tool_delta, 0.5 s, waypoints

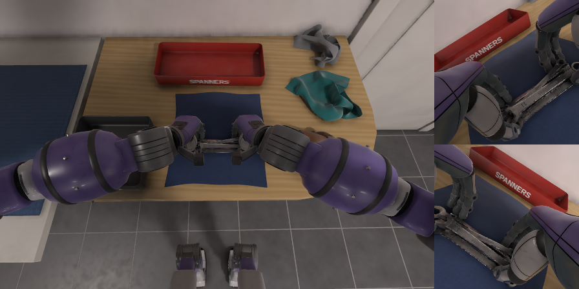R 59 539 246, -15 99 -2, -16 -1 99, 31, tips 15 24 125, 21 70 125, 4 70 126, -13 70 122. L -54 540 243, 16 99 -3, -18 0 -98, 38, tips 15 -20 125, 21 -73 126, 4 -73 126, -12 -73 121. Base. Head 0 66. Camera 559, 0 91 41, 100 0 0

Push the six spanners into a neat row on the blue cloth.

R500500499500500500498t499501500i500500500m500498499r500500500 L500499499500500500496t500496499i500501500m500501499r500500500 B500500500 E500499
